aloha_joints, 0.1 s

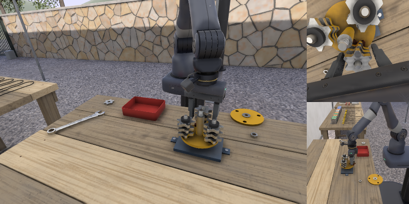R joints -22 39 93 0 47 29, 464 164 903, 0 0 -100, -12 -99 0, 62. Torso joints 519. Base. Camera 947 231 1210, -80 -39 -46, -41 91 -7
[-0.387, 0.684, 1.627, -0.004, 0.829, 0.513, 0.56, 0.519, 0.000, 0.000, 0.000]

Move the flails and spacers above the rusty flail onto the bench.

[-0.387, 0.686, 1.630, -0.004, 0.822, 0.513, 0.56, 0.519, 0.000, 0.000, 0.000]
